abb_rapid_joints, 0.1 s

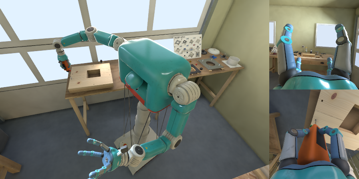R joints 39 86 -52 63 -82 75 33, 401 -679 216, 4 -1 -100, -66 75 -3, 35, tips 0 -24 122, 25 0 121, 0 24 121, -23 0 121. L joints 5 11 3 117 -81 10 -122, 513 282 419, 82 -23 51, -55 -52 65, 126, tips 0 73 123, 73 0 123, 0 -73 123, -73 0 123. Torso joints 616. Base. Camera 467 480 910, -43 -57 -70, -82 57 3
T_ROB_R: MoveAbsJ [39.2,86.5,-51.7,62.8,-82.2,75.5,33.2], vmax, fine, tool0;
T_ROB_R: g_MoveTo 34.7;
T_ROB_R: Set_thumb [0.0,-23.6,121.6];
T_ROB_R: Set_index [24.8,0.0,120.8];
T_ROB_R: Set_middle [0.0,24.5,120.9];
T_ROB_R: Set_ring [-23.4,0.0,121.3];
T_ROB_L: MoveAbsJ [5.2,10.6,3.3,116.9,-80.8,10.4,-121.7], vmax, fine, tool0;
T_ROB_L: g_MoveTo 126.1;
T_ROB_L: Set_thumb [0.0,72.7,123.1];
T_ROB_L: Set_index [72.8,0.0,123.1];
T_ROB_L: Set_middle [0.0,-72.8,123.1];
T_ROB_L: Set_ring [-72.8,0.0,123.1];
Set_torso [616.4];
Set_base [0.0,0.0,0.0];

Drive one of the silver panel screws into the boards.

T_ROB_R: MoveAbsJ [38.5,84.4,-52.4,60.7,-82.3,74.5,32.3], vmax, fine, tool0;
T_ROB_R: g_MoveTo 20.0;
T_ROB_R: Set_thumb [0.0,7.4,101.6];
T_ROB_R: Set_index [-16.3,0.0,90.8];
T_ROB_R: Set_middle [0.0,-16.5,90.1];
T_ROB_R: Set_ring [17.4,0.0,89.6];
T_ROB_L: MoveAbsJ [5.6,11.3,2.4,116.8,-81.7,9.4,-120.7], vmax, fine, tool0;
